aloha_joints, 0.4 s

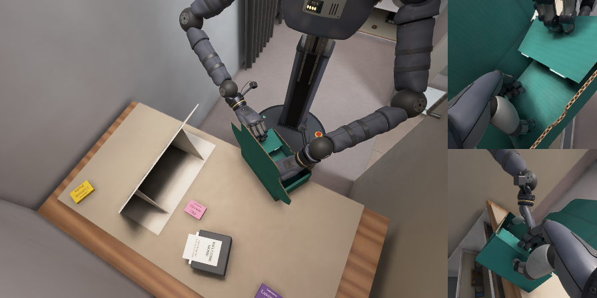R joints 31 51 -75 103 21 3 22, 448 -68 906, 32 46 -83, 42 72 55, 25, tips 16 28 123, 21 68 125, 4 69 125, -13 65 122, -28 66 110. L joints 38 25 -60 79 53 -46 -13, 544 54 849, 1 0 -100, -60 80 -1, 56, tips 14 -12 124, 21 -81 125, 4 -84 125, -12 -85 122, -27 -87 109. Torso joints 828. Base. Camera 946 64 1782, -40 -24 -89, -41 91 -7
[0.665, 0.444, -1.056, 1.386, 0.918, -0.809, -0.219, 0.58, 0.014, -0.012, 0.124, 0.021, -0.081, 0.125, 0.004, -0.084, 0.125, -0.012, -0.085, 0.122, -0.027, -0.087, 0.109, 0.542, 0.883, -1.316, 1.802, 0.372, 0.048, 0.384, 0.26, 0.016, 0.028, 0.123, 0.021, 0.068, 0.125, 0.004, 0.069, 0.125, -0.013, 0.065, 0.122, -0.028, 0.066, 0.110, 0.828, 0.000, 0.000, 0.000]

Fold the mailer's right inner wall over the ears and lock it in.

[0.668, 0.442, -1.055, 1.383, 0.922, -0.815, -0.221, 0.61, 0.015, -0.011, 0.125, 0.021, -0.084, 0.125, 0.004, -0.084, 0.125, -0.012, -0.085, 0.122, -0.028, -0.087, 0.109, 0.551, 0.884, -1.322, 1.803, 0.374, 0.041, 0.387, 0.19, 0.016, 0.030, 0.123, 0.021, 0.063, 0.125, 0.004, 0.066, 0.125, -0.013, 0.062, 0.122, -0.028, 0.064, 0.110, 0.827, 0.000, 0.000, 0.000]
